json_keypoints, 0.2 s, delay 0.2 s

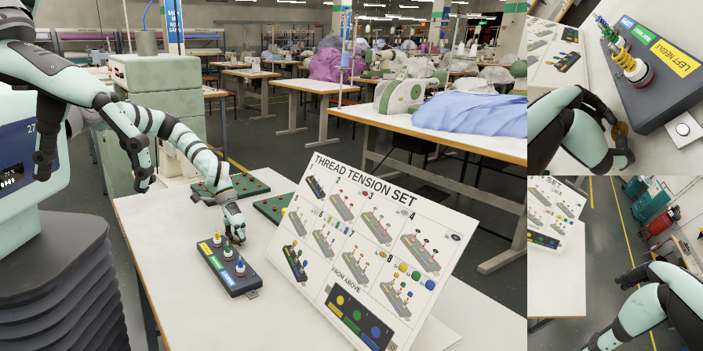R 468 -309 1224, 0 0 -100, 100 0 0, 81, tips 13 -10 103, 18 89 104, 3 90 105. L 452 253 798, -1 1 -100, -75 66 1, 9, tips 15 -23 90, 15 -54 91, 5 -37 56. Base. Camera 664 -575 1336, -14 92 -37, 99 15 -1
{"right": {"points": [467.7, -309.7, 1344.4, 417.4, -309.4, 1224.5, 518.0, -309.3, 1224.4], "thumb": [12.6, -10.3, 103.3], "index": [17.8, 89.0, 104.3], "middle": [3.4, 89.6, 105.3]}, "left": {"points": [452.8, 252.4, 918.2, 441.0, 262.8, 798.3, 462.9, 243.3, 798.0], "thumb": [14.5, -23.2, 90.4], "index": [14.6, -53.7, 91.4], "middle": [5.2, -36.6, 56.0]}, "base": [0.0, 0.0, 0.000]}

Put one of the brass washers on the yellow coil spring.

{"right": {"points": [467.4, -309.5, 1344.7, 417.1, -309.3, 1224.7, 517.7, -309.2, 1224.7]}, "left": {"points": [453.1, 252.2, 927.4, 444.9, 259.4, 807.5, 459.9, 246.2, 807.3], "thumb": [14.5, -24.8, 89.5], "index": [14.9, -49.4, 89.8], "middle": [5.2, -36.6, 54.4]}, "base": [0.1, 0.0, 0.000]}
